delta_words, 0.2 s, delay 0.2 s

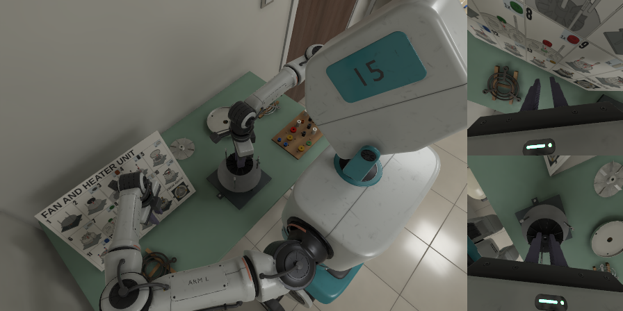R 21 841 489, 0 100 0, -26 0 97, 20. L -266 899 301, 0 100 0, 19 0 98, 26. Camera 1809, 0 85 52, 100 0 0

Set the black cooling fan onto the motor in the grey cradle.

R down 6 close 20
